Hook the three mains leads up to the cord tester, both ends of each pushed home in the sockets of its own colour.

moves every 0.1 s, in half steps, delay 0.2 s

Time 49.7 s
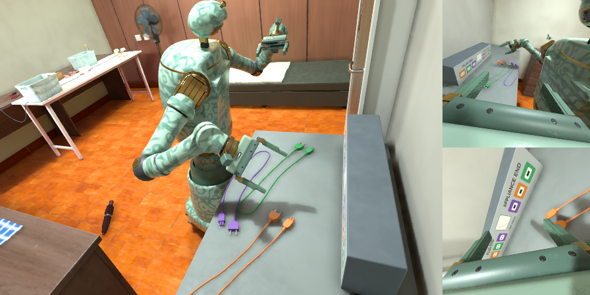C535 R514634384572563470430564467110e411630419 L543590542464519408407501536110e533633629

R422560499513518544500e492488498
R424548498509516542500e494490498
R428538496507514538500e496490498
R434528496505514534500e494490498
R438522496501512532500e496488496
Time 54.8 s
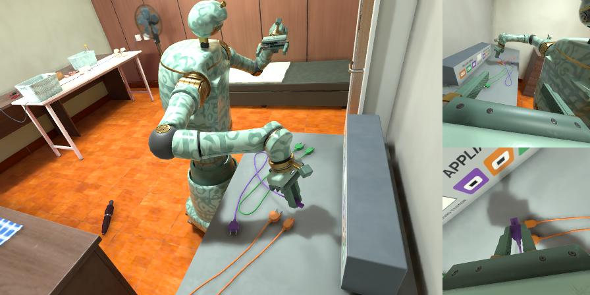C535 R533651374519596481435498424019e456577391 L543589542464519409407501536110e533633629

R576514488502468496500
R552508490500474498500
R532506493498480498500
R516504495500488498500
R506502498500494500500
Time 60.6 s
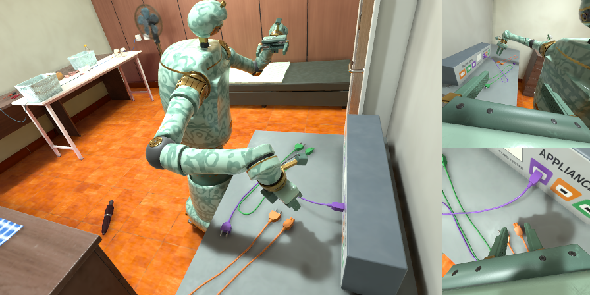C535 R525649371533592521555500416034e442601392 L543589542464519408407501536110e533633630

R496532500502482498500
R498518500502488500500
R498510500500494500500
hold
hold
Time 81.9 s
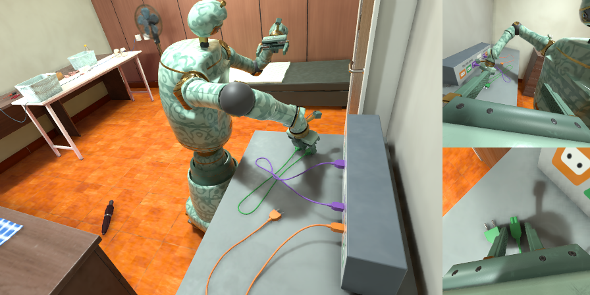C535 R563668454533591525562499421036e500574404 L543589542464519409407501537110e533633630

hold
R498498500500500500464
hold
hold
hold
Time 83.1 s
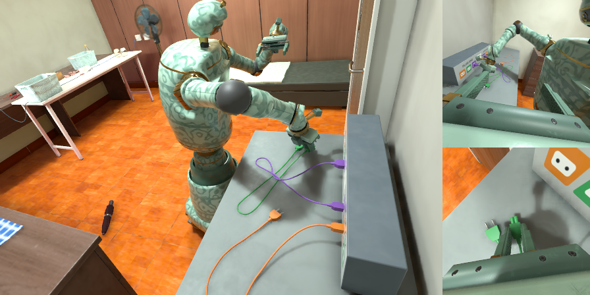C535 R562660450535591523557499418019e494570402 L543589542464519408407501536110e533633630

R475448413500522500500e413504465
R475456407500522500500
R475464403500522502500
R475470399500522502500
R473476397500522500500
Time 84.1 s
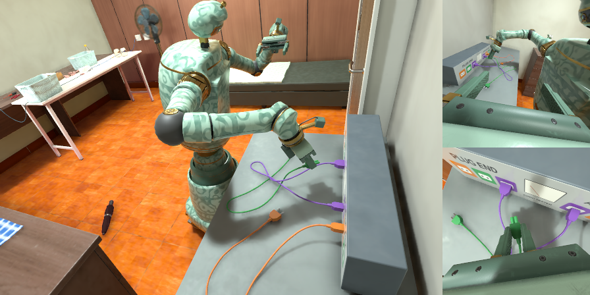C535 R548641398542591507518500402019e453582390 L543589542464519408407501536110e533633629

R476498391498524500500
R476502391498524500500
R476504391498524502500
R478510391498524502500
R482516391498524500500
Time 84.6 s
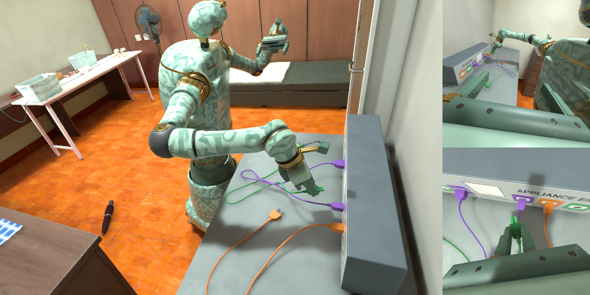C535 R541641369542591498497500400019e448589390 L543589542464519408407501536110e533633629

R485526392498524500500e532472499
R489534396498524500500e546472501 Le500500500
R497540416498522500500
R502542440498522500500
R505536464498522500500
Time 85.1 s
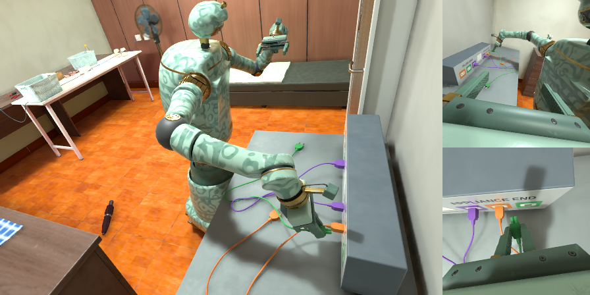C535 R538648343541591490476500403019e458582390 L543589542464519408407501536110e533633629

R505524482498518500500
R504514492498510500500
R500506498500506500500
R500500500
hold
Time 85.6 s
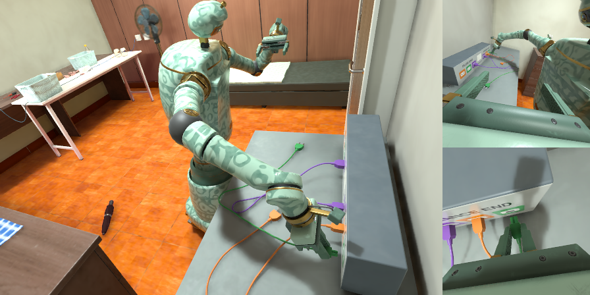C535 R539655338539591484463499407019e464581390 L543589542464519408407501536110e533633629

hold
hold
R506498500
R514496502
R514496502498500500500
R510498500
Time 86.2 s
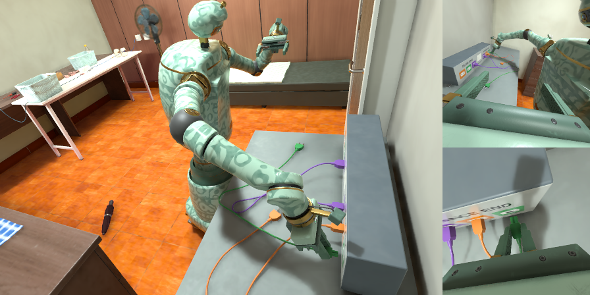C535 R540654338539591484463499407019e466581391 L543589542464519408407501536110e533633629

R508500498
R510498496
R514498496
R518498491
R514498494
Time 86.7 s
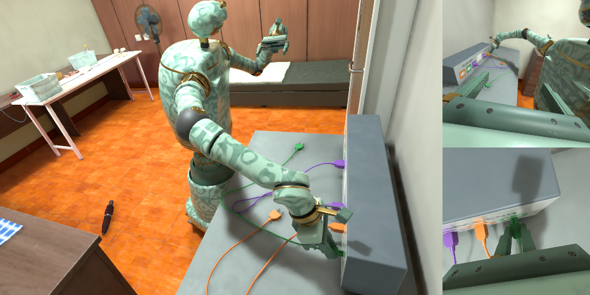C535 R543654337538591483463499407019e470581391 L543589542464519408407501536110e533633629

hold
hold
R514500494498500494500
R520500489498500492500
R520500489498500492500
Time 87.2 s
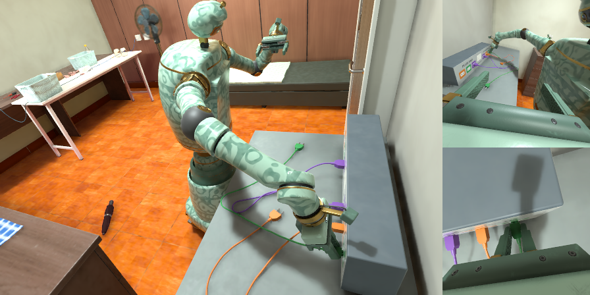C535 R545654337538591484463499407019e473581392 L543589542464519409407501537110e533633629

R522500489496500492500
hold
R520500489496502494500
R508498494498502498500
R496498500500500502500
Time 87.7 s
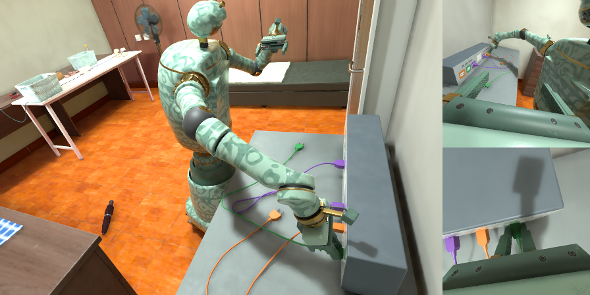C535 R546654336540590484463499407019e474582392 L543589542464519408407501537110e533633629

R496500500
hold
R498500502
hold
hold
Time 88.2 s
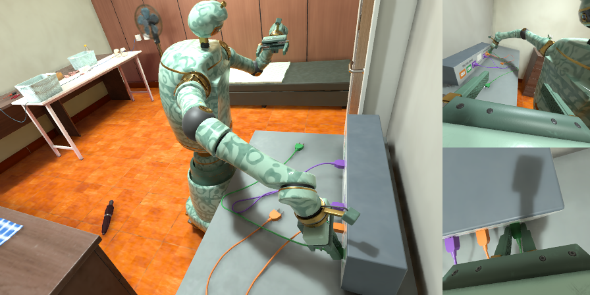C535 R546654336539591483463499407019e473581391 L543589542464519408407501536110e533633629

R498500500500500502515
hold
R498498500
hold
R498494502
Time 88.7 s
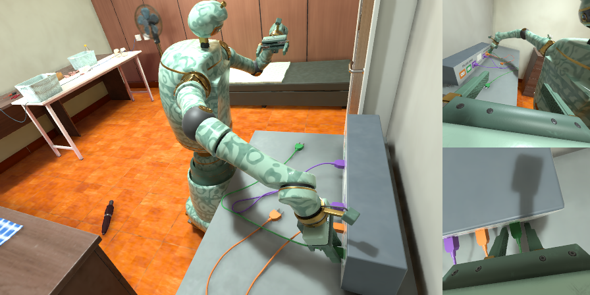C535 R545654336538591483463498407034e473581392 L543589542464519408407501536110e533633629

R492476506500496500500
R486458510500490500500
R479446521502482498500
R471446531502474500515
R463458543500468502500
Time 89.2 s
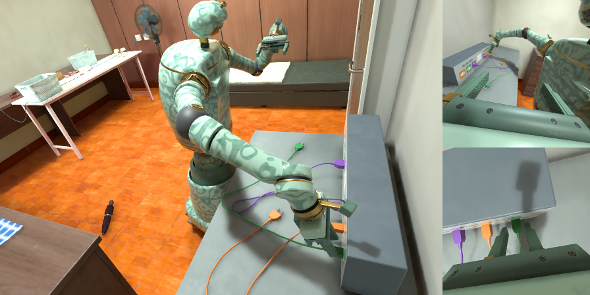C535 R542646339539591486470499405034e466579391 L543589542464519408407501537110e533633629

R460472553500466502500
R458488557502464500500
R458500559502464500500
R460512559500464502500
R460518561500464502500
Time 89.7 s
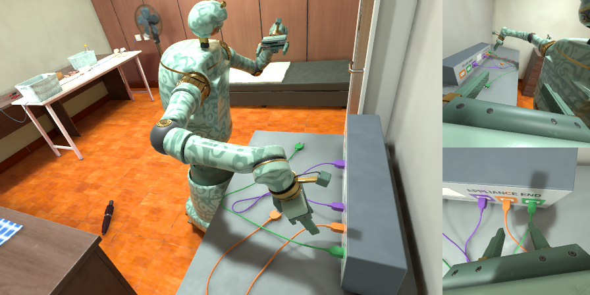C535 R532640352541591499501499400049e447591390 L543589542464519409407501537110e533633629

R460524559500466502500e462562515
R462528557502466502500
R462534555502464502500
R464536553500464502500
R466540553500466502500
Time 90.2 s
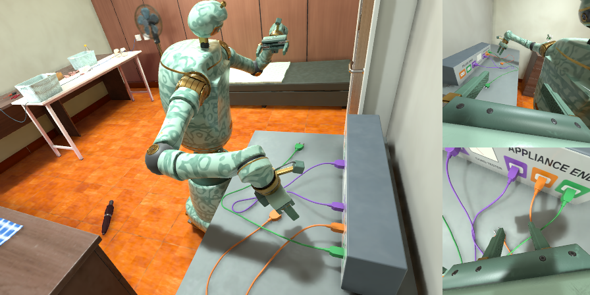C535 R522647368538592513533499406049e437608395 L543589542464519409407501537110e533633629

R470540549502468500500
R477536537502476500500
R487526522500482502500
R492516512500488502500
R496508504500494500500
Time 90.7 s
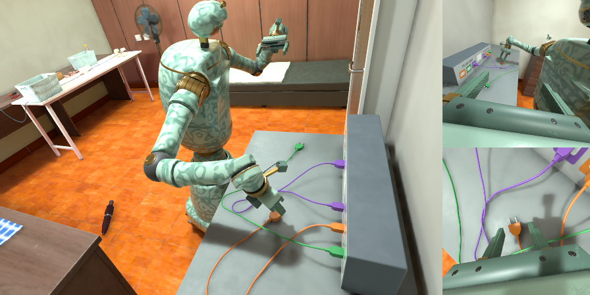C535 R515657379532592522557500418049e432616399 L543589542464519409407501536110e533633629

hold
hold
hold
R498520500
R498540500
R498542500
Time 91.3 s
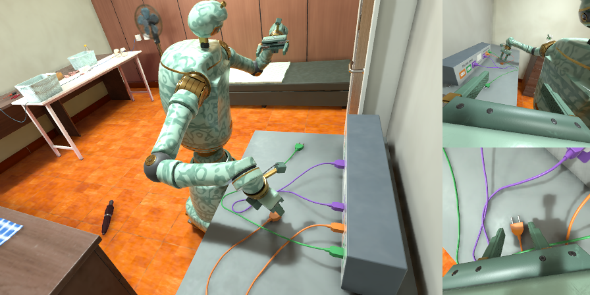C535 R515659380532592523559500419049e432617399 L543589542464519408407501536110e533633629

R498534500
R500522500
R500510500
R498504500
hold
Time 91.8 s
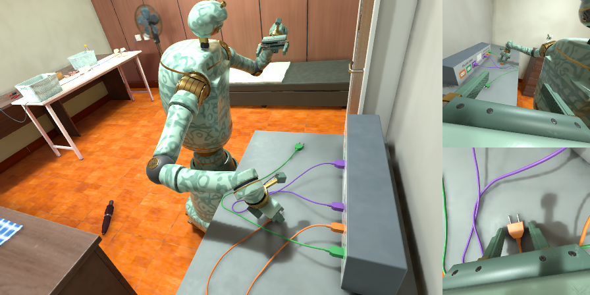C535 R514668380531592523559500419049e432621400 L543589542464519408407501536110e533633629

hold
R500500502500500500460
R500500502500500500460
R500498500500500500460
hold
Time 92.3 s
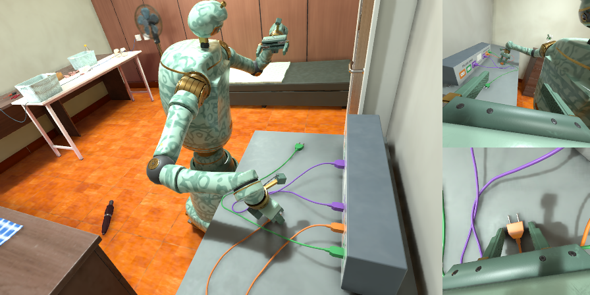C535 R514669380531592523559500419031e432621401 L543589542464519408407501536110e533633629

hold
hold
R502476504500504500500
R508454512500508500500
R523442529500516500500
R540440547500522500500
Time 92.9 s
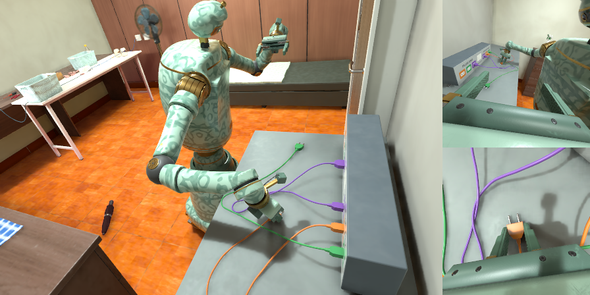C535 R515665380532592522557500418030e432619400 L543589542464519409407501536110e533633629

R552450560502524500500
R560460570502526500500
R564472574502526500500
R566480576502524498500
R569486578500526498500
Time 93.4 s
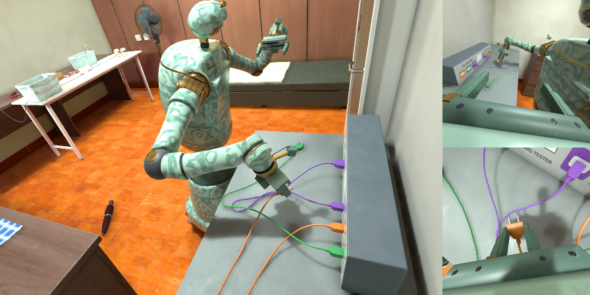C535 R528652395536592514537500407030e438607394 L543589542464519409407501536110e533633629

R566490576500528498500
R566496572500526500500e614342504
R566500574502526500500e629380526
R568504576502526498500
R570504574500524498500
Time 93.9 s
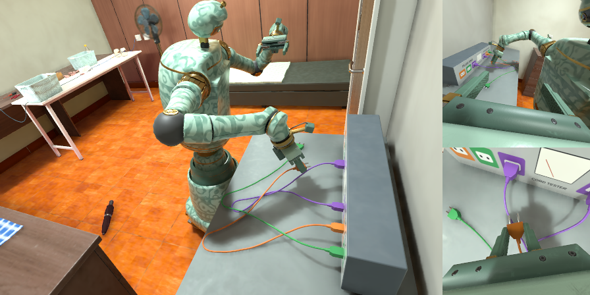C535 R547650415538592504513499401030e466570393 L543589542464519409407501537110e533633629

R572504574500524500500
R572506574500526500500e614476562
R574508572500526498500e602506557
R572510566500526498500e588530547
R566510556500526498500e573540540
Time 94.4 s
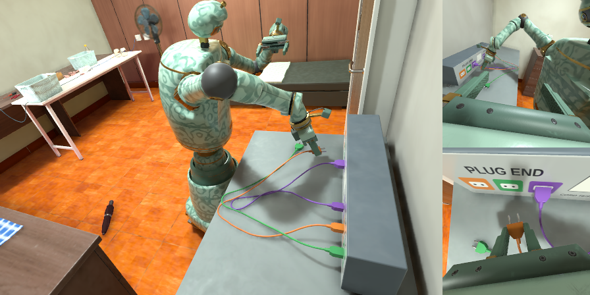C535 R567652436538592494489498401030e498560408 L543589542464519409407501536110e533633629

R557510544498526498500e561534540 Le500500498
R543508529498522498500e543532529
R529504515500516498500e524536511
R514500504500512498500e508528498
R506500498e504518498
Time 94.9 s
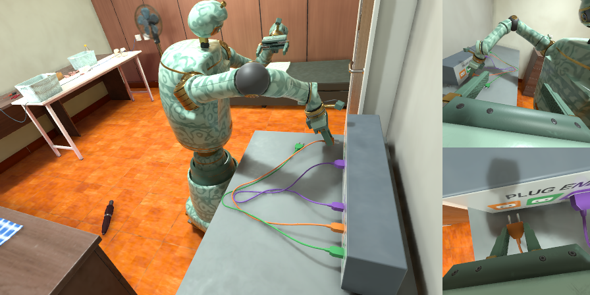C535 R582655449537592485467498406030e513570416 L543589542464519408407501536110e533633629

R502500498500502500500
R500498500
hold
hold
hold
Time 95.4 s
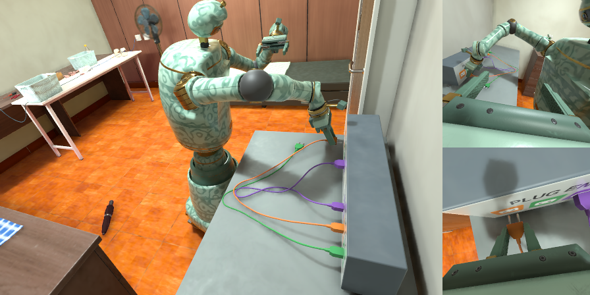C535 R584655449536592483463498407030e513572416 L543589542464519408407501536110e533633629

R504498502
R508496506500500498500e502512498
R508496506
R506496502
R506496500
R510498498
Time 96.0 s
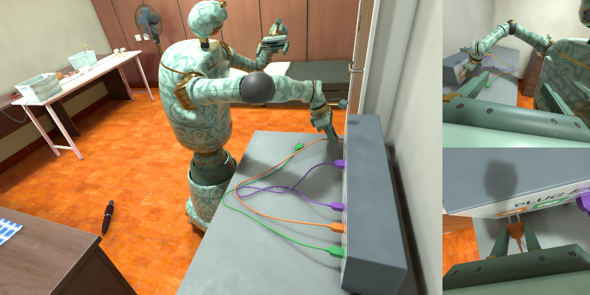C535 R586655449537591483463498407030e514574416 L543589542464519408407501536110e533633629

R514500494e502516498
R518500493500498498500e502522496
R512498496e500514496
Re500506498
R502498498
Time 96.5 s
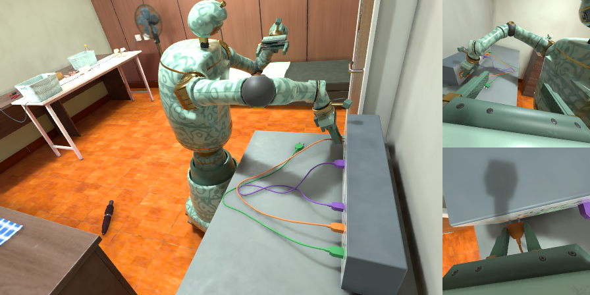C535 R589655448537591484463499407030e515577416 L543589542464519408407501536110e533633629

hold
R502498498
R508498496
R516498493
R518500491498502496500e502512500
R518500493498502494500e500512498
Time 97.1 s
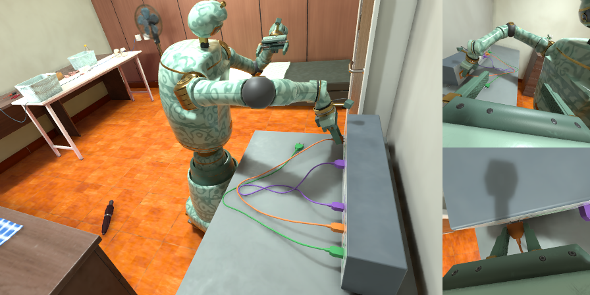C535 R590655448537592484464499407030e515578416 L543589542464519408407501536110e533633629

R514500494498500494500e500508498
R512500494
R504498498500500498500
R496498500500500502500
R494498502
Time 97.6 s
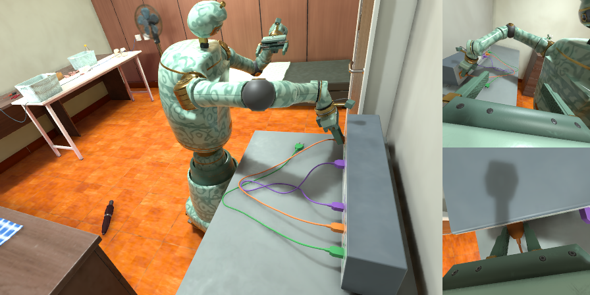C535 R590655448538591484463499407030e515579416 L543589542464519408407501536110e533633629

hold
hold
hold
R496498502502500502516
hold
R496498500500500500500
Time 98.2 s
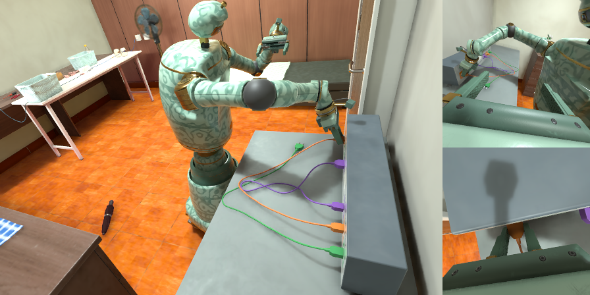C535 R590655448537592484463499407042e515579416 L544589542464519408407501536110e533633629

hold
R498498500
R494480502500496500500
R488458504500492500500
R482450507500484500500
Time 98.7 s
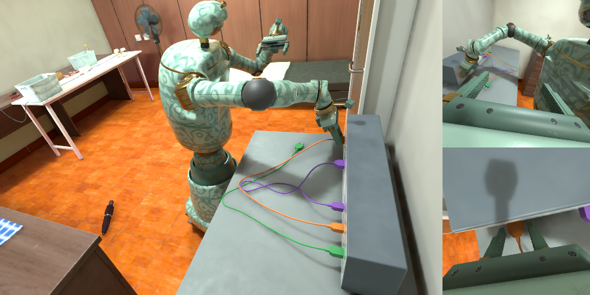C535 R590653448537592485464499407046e514578415 L543590542464519408407501536110e533633629

R478450509500474500504
R474454511500470500500
R468458513500468500500e469478479
R463464517500466502500e467478479
R461470517500466502500
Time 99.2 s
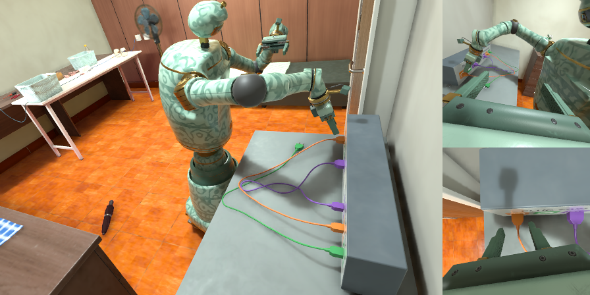C535 R583640451540591494487499401050e506571410 L543589542464519408407501536110e533633629

R457478517500468500500
R453488520500468500500
R453498522500466502500e471490485
R453508522500466502500
R455516519500468502500e477502485
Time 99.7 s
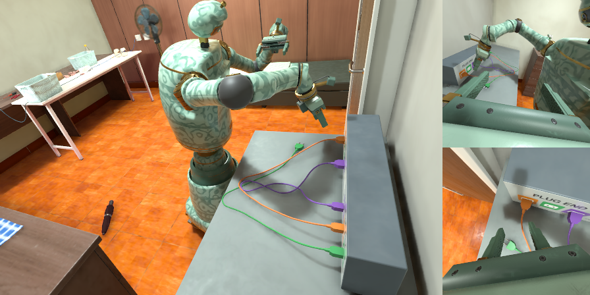C535 R571636456539592507519499402050e498568404 L543589542464519408407501536110e533633629

R457524517502468500500e482504489
R461532517502468500500e488500494
R464536515500468502500e492502494
R472540513500466502500e498510496
R474542511500466500500e502506500
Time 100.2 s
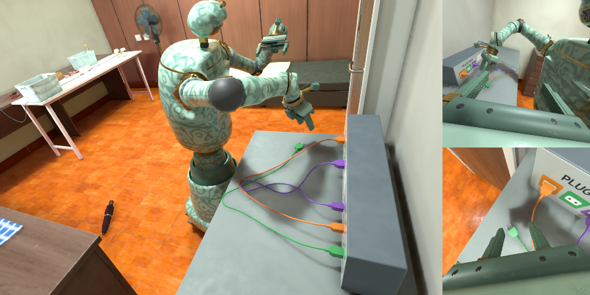C535 R560643461534592518549499413050e493569401 L543590542464519408407501536110e533633629

R478548509500468500500e508508502
R484548507500470500500e512510504
R492542504500476500500
R496532502500482500500e512512504
R496520500500488500500e510496508
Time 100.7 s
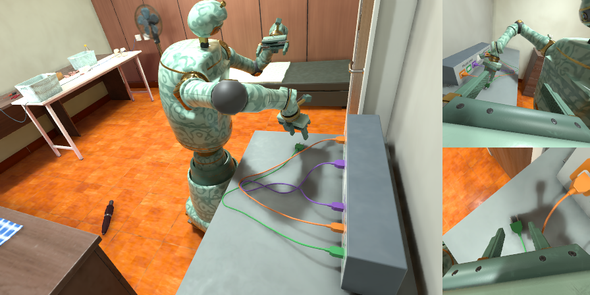C535 R556656463527592528572500431050e495572402 L543590542464519408407501536110e533633629

R498510500500494500500
hold
hold
hold
hold
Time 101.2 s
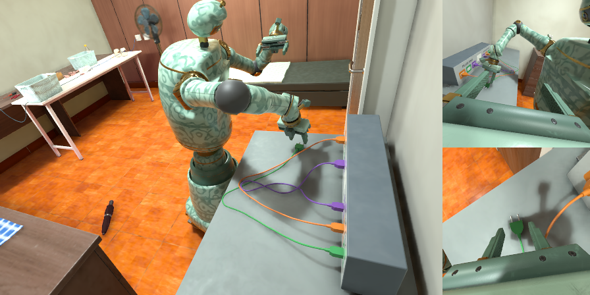C535 R555659463525592529576500435050e497572403 L543589542464519408407501536110e533633629

R500518504500496500500
R502536506500494498500
R502538504500496498500
R500532502
R498522500
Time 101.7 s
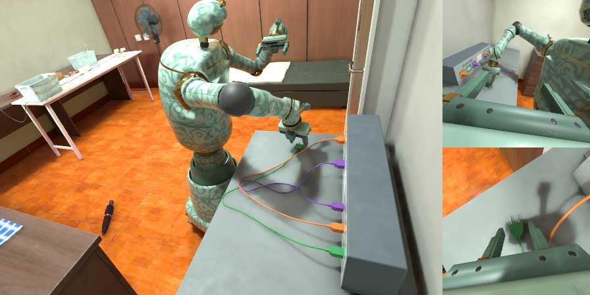C535 R556665464525592530578499437050e499575404 L543590542464519408407501536110e533633629

R498512500
hold
hold
R500498500
R500498500500500500460
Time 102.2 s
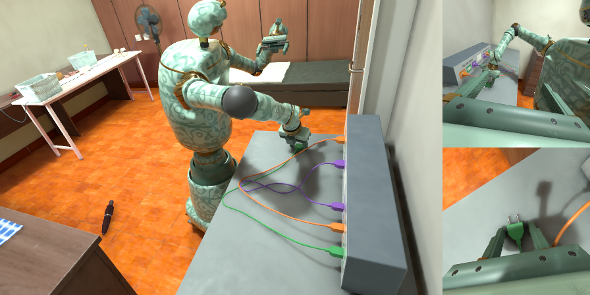C535 R556669464525592530578499437050e501576404 L543589542464519408407501536110e533633629

R500498500500500500460
R500498500500500500462
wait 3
R498500500
hold
hold
R500482498500504500500
R500464496500508500500
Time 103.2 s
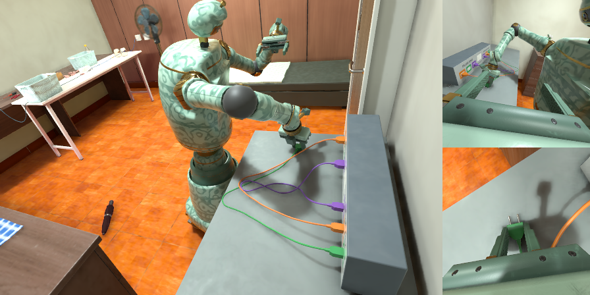C535 R556669464525592530578499437030e501576404 L543589542464519408407501536110e533633629

R502458492500518500500
R506460486500526500500
R507464480500530500500
R509468476500534500500e484482497
R511474474500534500500e486486496
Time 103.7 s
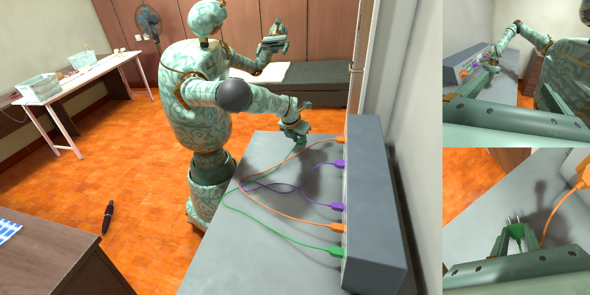C535 R557659461531592525564499424030e496570403 L543589542464519408407501536110e533633629

R515476469500534500500e488490496
R517480467500534500500
R515484466500534500500
R517488465500534500500
R521490465498534500500
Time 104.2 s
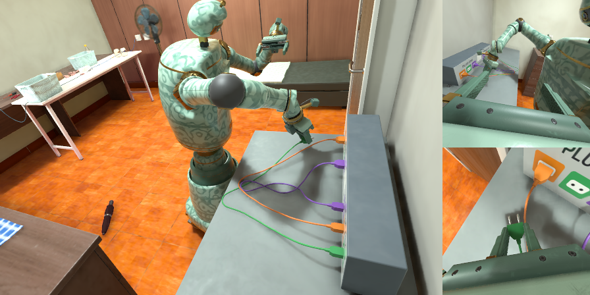C535 R561653452537592514536499407030e493566402 L543589542464519408407501537110e532633629

R521494465498534500500
R521496463500534500500
R521498465500534500500
R523502467498534500500
R525504467498534500500
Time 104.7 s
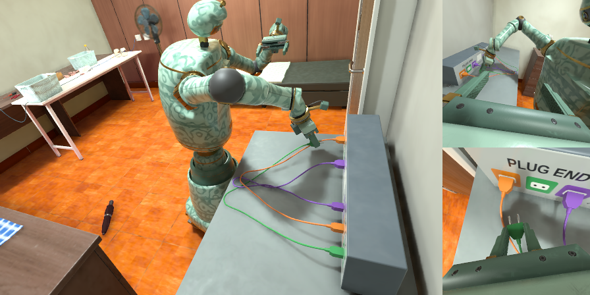C535 R567651442539592501504499400030e495564404 L543589542464519408407501536110e532633629

R525506469500534500500e518502511
R527508473500532498500e522506513
R529510475500530498500e527506517
R525508481500524500500e525502517
R520508487498518500500e520506513
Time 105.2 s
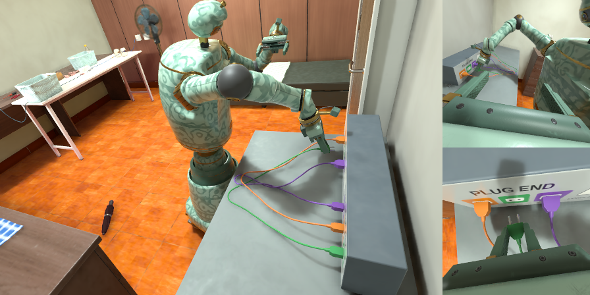C535 R574654434538592488472499404030e501564408 L543589542464519408407501536110e533633629

R512504494498512500500e514504510
R504502498500506500500e506498506
Re502500502
hold
hold
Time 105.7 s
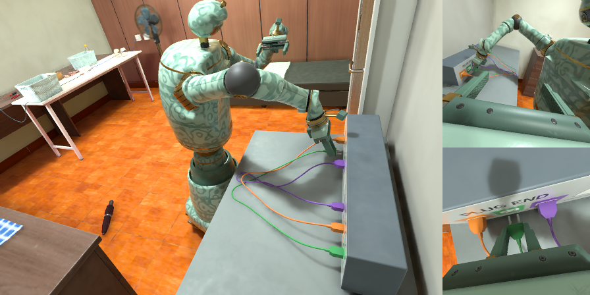C535 R577655432537592484463498407030e504564410 L543589542464519408407501536110e533633629

hold
hold
R504498502
R510498502500500498500
R510498502
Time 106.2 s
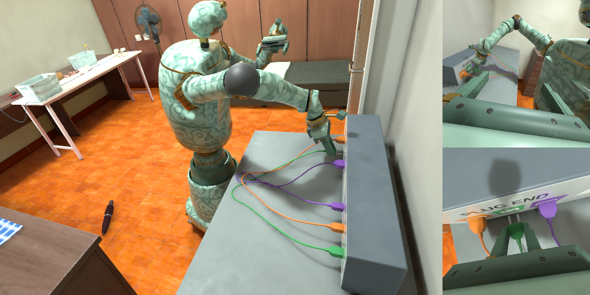C535 R578655432537592484463498407030e504565411 L543589542464519408407501536110e533633629

R508498502
R508498500
R508498496
R514498494
R516500493
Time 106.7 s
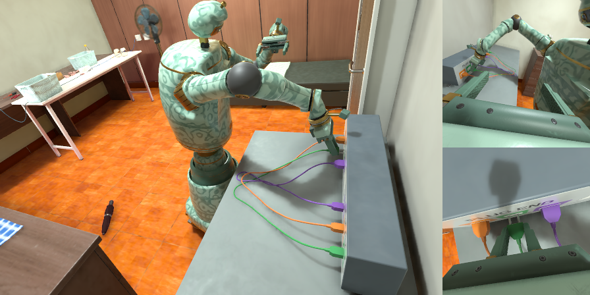C535 R580654432537591484463498407030e506565412 L543589542464519408407501536110e533633629

R512498496500500498500
hold
hold
hold
R508498496498500498500
R516498493
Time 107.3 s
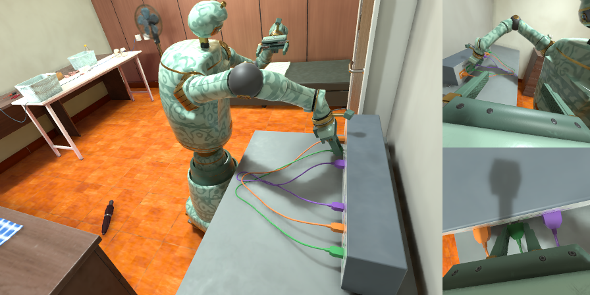C535 R583655431537591484463499407030e507566412 L543589542464519408407501536110e533633629

R518498493498500496500
R516500493498500494500
hold
hold
R504498498500500498500
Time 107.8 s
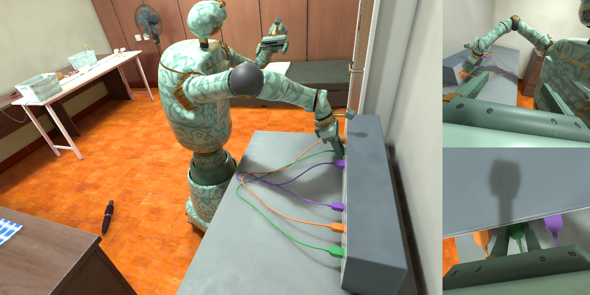C535 R584655431538591483463498407030e508566413 L543589542464519408407501537110e533633629

R498498500500500502500
R496498502
hold
hold
R496498502500498500523
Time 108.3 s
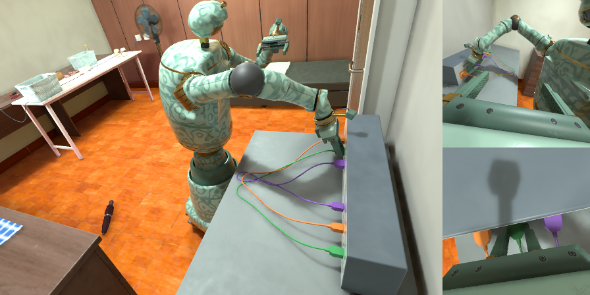C535 R584655431537591483463498407030e508566413 L543589542464519408407501536110e533633629

hold
hold
hold
R496488502
R490468504e486488492
